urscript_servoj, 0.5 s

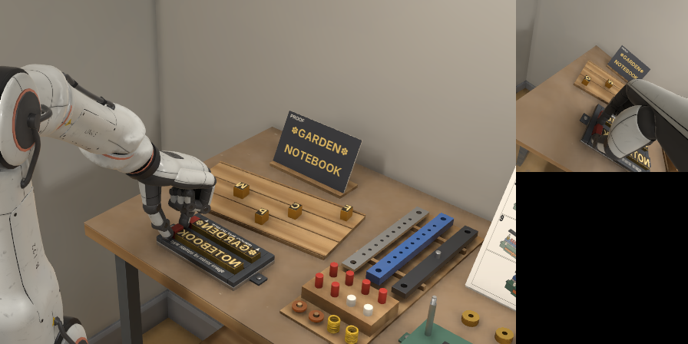R joints -29 -10 136 -55 30 62, 500 177 41, 5 0 -100, 100 -4 5, 9, tips 20 47 176, 22 90 178, 10 64 89, -14 61 79, -31 59 72. Torso joints 380. Base. Camera -347 -662 870, 68 52 -52, 62 -78 3
servoj([-0.4982, -0.1686, 2.3706, -0.9675, 0.5246, 1.0786])
rq_move(238)
set_thumb([0.020, 0.047, 0.176])
set_index([0.022, 0.090, 0.178])
set_middle([0.010, 0.064, 0.089])
set_ring([-0.014, 0.061, 0.079])
set_little([-0.031, 0.059, 0.072])
set_torso([0.380])
set_base([0.000, 0.000, 0.0000])

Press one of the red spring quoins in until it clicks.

servoj([-0.4007, -0.2353, 2.3817, -0.6063, 0.4231, 0.7935])
rq_move(216)
set_thumb([0.021, 0.036, 0.176])
set_index([0.021, 0.096, 0.178])
set_middle([0.009, 0.062, 0.102])
set_ring([-0.014, 0.058, 0.086])
set_little([-0.029, 0.054, 0.080])
